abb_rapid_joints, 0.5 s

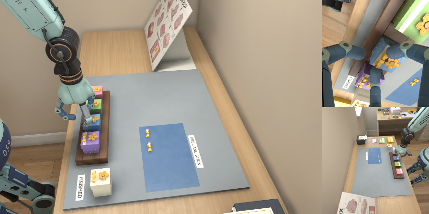R joints 4 13 134 1 26 0, 333 -25 83, 1 0 -100, 100 -9 1, 36, tips 0 -25 132, 24 13 132, -22 13 132. Torso joints 291. Base. Camera 443 -677 673, 15 74 -66, 98 -20 1
MoveAbsJ [4.2,13.2,133.5,1.4,25.9,-0.4], vmax, fine, tool0;
g_MoveTo 35.6;
Set_thumb [0.0,-25.1,131.8];
Set_index [23.7,13.0,132.3];
Set_middle [-21.9,12.5,132.1];
Set_torso [291.2];
Set_base [0.0,0.0,0.0];

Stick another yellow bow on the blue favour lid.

MoveAbsJ [4.3,14.7,133.8,1.6,24.2,-0.6], vmax, fine, tool0;
g_MoveTo 34.3;
Set_thumb [0.0,-25.1,132.4];
Set_index [22.7,12.8,131.6];
Set_middle [-21.1,12.6,131.0];
Set_base [0.1,0.0,0.0];
